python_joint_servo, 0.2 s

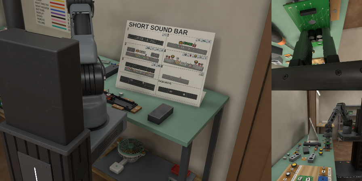R joints -39 36 104 29 27 115, 426 352 87, 6 34 -94, -98 18 0, 21. Torso joints 483. Base. Camera -670 -526 695, 81 37 -46, 43 -90 4
arm.servo_j([-0.684, 0.631, 1.816, 0.502, 0.475, 2.013])
arm.gripper.move(0.021)
torso.move(0.483)
base.move(0.000, 0.000, 0.000)

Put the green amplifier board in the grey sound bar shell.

arm.servo_j([-0.599, 0.543, 1.966, 0.593, 0.457, 1.832])
arm.gripper.move(0.000)
